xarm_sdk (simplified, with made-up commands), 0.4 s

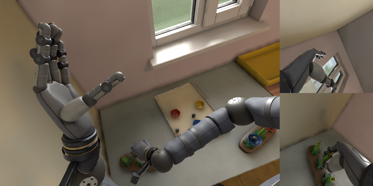R 428 181 81, 4 18 -98, 99 13 6, 10, tips 15 33 125, 24 58 126, 6 58 125, -10 43 56, -22 41 51. L 401 171 682, 5 -80 60, -71 -45 -55, 96, tips 15 12 123, 21 -106 124, 4 -106 125, -13 -107 122, -28 -104 102. Camera 193 171 811, 59 -20 -78, -50 -85 -17
right.set_servo_cartesian([428.2, 180.9, 80.7, 176.4, -10.2, 98.4])
right.set_gripper_position(91)
right.move_thumb(15.5, 32.8, 124.6)
right.move_index(24.0, 58.2, 125.5)
right.move_middle(6.2, 57.9, 125.5)
right.move_ring(-9.7, 42.5, 56.0)
right.move_little(-21.7, 41.4, 51.2)
left.set_servo_cartesian([401.0, 171.2, 681.7, -42.6, -36.0, 151.0])
left.set_gripper_position(850)
left.move_thumb(15.1, 12.0, 123.1)
left.move_index(21.1, -105.7, 124.2)
left.move_middle(4.0, -106.2, 125.3)
left.move_ring(-12.5, -106.9, 121.5)
left.move_little(-28.1, -104.4, 102.2)

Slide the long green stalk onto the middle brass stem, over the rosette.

right.set_servo_cartesian([428.6, 180.7, 80.6, 176.4, -10.1, 98.4])
right.set_gripper_position(173)
right.move_thumb(15.4, 28.1, 124.6)
right.move_index(23.9, 63.0, 125.4)
right.move_middle(6.2, 62.7, 125.5)
right.move_ring(-9.8, 42.7, 55.7)
right.move_little(-21.4, 41.4, 51.2)
left.set_servo_cartesian([400.9, 171.2, 681.7, -42.6, -36.0, 151.1])
